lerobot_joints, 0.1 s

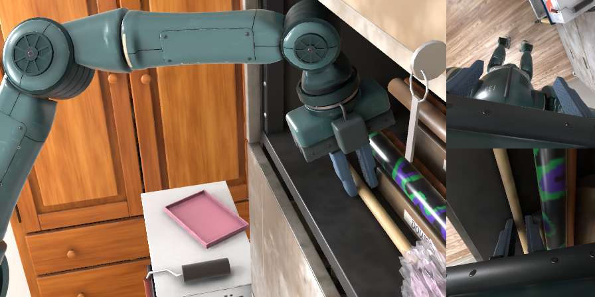R joints 144 7 109 68 38 75 68, 409 -603 1317, 22 -24 -95, 67 -67 32, 16. L joints 163 2 -112 63 -17 111 -120, 287 -11 1451, 0 0 -100, 0 -100 0, 110. Torso joints 463. Camera -195 -819 1732, 71 49 -50, 55 -83 -5
{"right_j1.pos": 144.5, "right_j2.pos": 7.0, "right_j3.pos": 109.2, "right_j4.pos": 67.6, "right_j5.pos": 37.5, "right_j6.pos": 74.7, "right_j7.pos": 68.4, "right_grip.pos": 15, "left_j1.pos": 163.2, "left_j2.pos": 2.0, "left_j3.pos": -112.5, "left_j4.pos": 63.3, "left_j5.pos": -17.4, "left_j6.pos": 111.1, "left_j7.pos": -119.9, "left_grip.pos": 100, "t1.pos": 463.3}

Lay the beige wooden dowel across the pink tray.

{"right_j1.pos": 143.7, "right_j2.pos": 7.7, "right_j3.pos": 109.6, "right_j4.pos": 67.5, "right_j5.pos": 37.8, "right_j6.pos": 74.3, "right_j7.pos": 68.3, "right_grip.pos": 15, "left_j1.pos": 162.9, "left_j2.pos": 1.5, "left_j3.pos": -112.5, "left_j4.pos": 62.5, "left_j5.pos": -17.5, "left_j6.pos": 111.3, "left_j7.pos": -120.0, "left_grip.pos": 100, "t1.pos": 462.9}
